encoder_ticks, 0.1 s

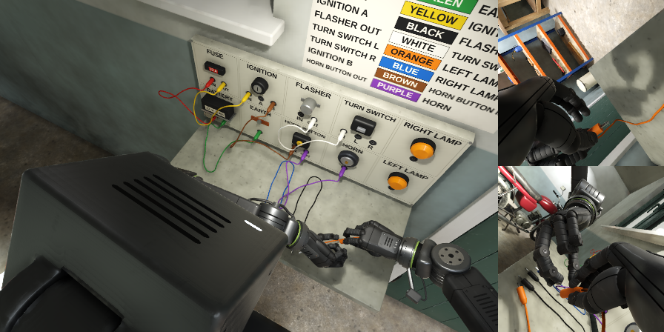R joints 51 67 -79 102 150 -45 -109, 422 -161 127, 14 53 -84, -9 85 53, 3, tips 12 30 105, 20 46 105, 5 47 105, -9 35 47, -18 35 43. L joints 49 23 -87 112 31 -34 -67, 403 -140 119, 76 -51 -40, 64 71 30, 21, tips 13 -23 105, 19 -56 106, 5 -56 105, -8 -34 55, -18 -33 50. Torso joints 769. Base. Camera 79 -82 868, 47 26 -84, 48 -88 -1
2627,2805,1151,3213,3756,1537,806,3,12,30,105,20,46,105,5,47,105,-9,35,47,-18,35,43,2608,2312,1064,3326,2399,1664,1282,21,13,-23,105,19,-56,106,5,-56,105,-8,-34,55,-18,-33,50,769,0,0,2048

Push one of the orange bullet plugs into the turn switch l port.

2625,2821,1155,3221,3758,1541,807,0,14,43,100,19,40,103,4,41,103,-9,36,46,-18,35,43,2634,2335,1051,3340,2477,1632,1300,21,13,-23,105,19,-56,106,5,-56,105,-8,-34,55,-17,-33,50,769,0,0,2048
